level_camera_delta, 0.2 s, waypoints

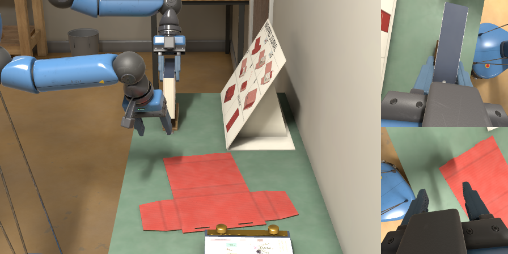R -96 669 1436, 22 88 42, 97 -14 -21, 63. L -67 647 1752, 0 86 -51, -100 -1 -1, 36. Base. Camera 792, 0 42 91, 100 1 0

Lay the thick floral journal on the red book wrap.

R499500500500500500500 L499474501493493503464
